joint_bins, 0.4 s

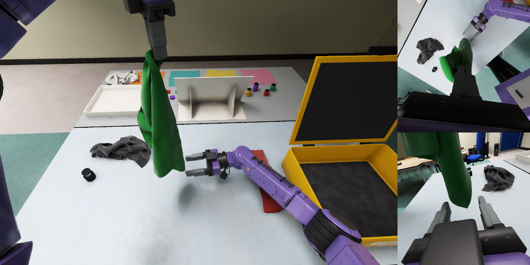R joints 50 13 113 59 -25 -70 -77, 515 111 123, -21 96 -18, 98 21 0, 60. L joints 141 21 68 60 12 -148 -131, 507 157 567, 0 0 -100, -75 -67 0, 2. Torso joints 744. Base. Head 9 46. Camera 130 12 721, 69 10 -72, 15 -99 0

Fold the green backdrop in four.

129 121 125 123 128 131 126 163 128 128 128 128 128 128 128 6 128 128 128 128 128 128
